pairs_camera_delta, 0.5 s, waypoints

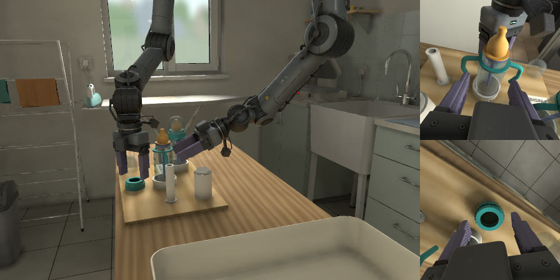R -223 94 890, 1 97 26, -88 -11 46, 71. L -90 36 910, -85 49 -17, -32 -24 92, 68. Base. Camera 375, -1 -97 -26

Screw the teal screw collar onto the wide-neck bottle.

R: position x=+1 y=+29 z=+7 rotation rx=-0.2 ry=-0.1 rz=-0.1 | L: position x=-36 y=+21 z=-5 rotation rx=+0.0 ry=+0.0 rz=-0.1
